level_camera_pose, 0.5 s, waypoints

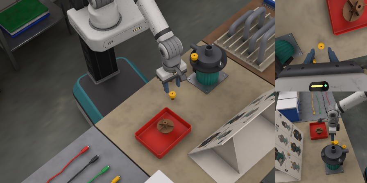R 22 1288 1032, 0 100 0, -86 0 -51, 45. Camera 1368, -7 78 62, 100 9 0
R505822508500600500414500449045

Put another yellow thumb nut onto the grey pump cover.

R505833508500600500414500449045
